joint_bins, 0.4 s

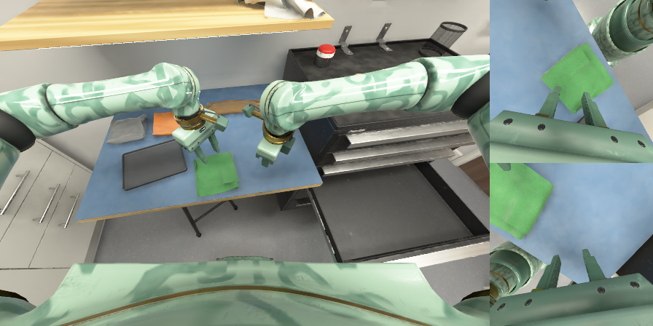R joints 102 27 -102 117 107 -95 59, 431 -72 901, 14 0 -99, 87 -48 12, 42. L joints 89 36 -87 109 119 -99 -25, 441 104 901, -9 -16 -98, -79 61 -3, 41. Torso joints 281. Base. Head 0 58. Camera 158 0 1301, 53 0 -85, 0 -100 0

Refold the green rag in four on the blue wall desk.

131 114 123 122 133 134 179 97 126 111 130 103 139 116 91 94 128 128 128 128 128 128
